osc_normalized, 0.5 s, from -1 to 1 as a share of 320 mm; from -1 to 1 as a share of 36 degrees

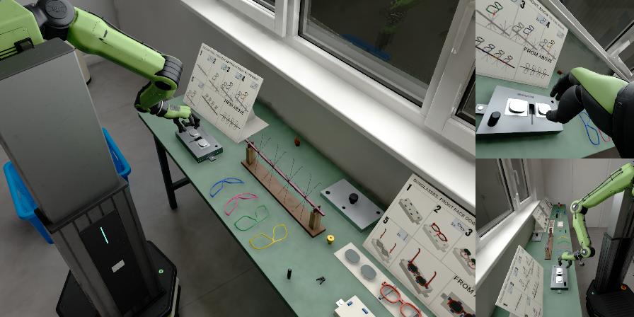R 25 -526 121, -16 -22 -96, -56 -78 27, 32, tips 15 23 124, 24 70 126, 6 70 125, -10 40 66. Base. Camera -1045 196 1151, 53 -49 -69, -70 -71 -3

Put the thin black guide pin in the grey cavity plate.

[-0.003, 0.000, -0.001, 0.000, 0.000, 0.000, 0.33, 0.000, 0.000, 0.000, 0.000, 0.000, 0.000, 0.000, 0.000, 0.000, 0.000, 0.000, 0.000, -0.153, 0.006, -0.135]
